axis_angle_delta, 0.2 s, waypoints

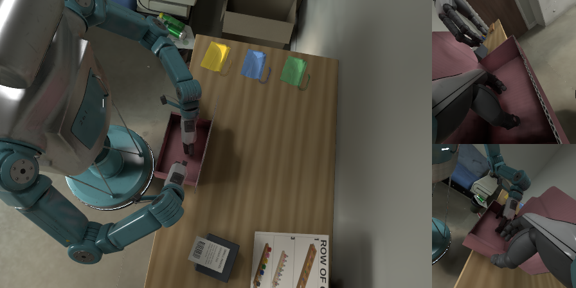R 418 -148 924, -10 5 -99, 21 98 3, 45, tips 15 17 124, 21 77 125, 4 77 125. L 430 18 817, 0 0 -100, -27 96 0, 66, tips 15 -6 125, 21 -86 125, 4 -88 125. Base. Camera 501 -336 1919, 3 31 -95, 99 15 8

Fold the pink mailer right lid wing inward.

right position: 0.3 -1.9 0.2; rotation: 0.31 0.66 -0.69 10.4; gripper: 4.6; thumb: 0.0 0.0 0.0; index: 0.0 0.0 0.0; middle: 0.0 0.0 -0.1
left position: -0.2 0.3 -1.3; rotation: 0.66 0.75 -0.01 0.5; gripper: 6.7; thumb: 0.0 -0.1 0.0; index: 0.0 -0.1 0.0; middle: 0.0 0.0 0.1
base: 0.0 0.0 0.0
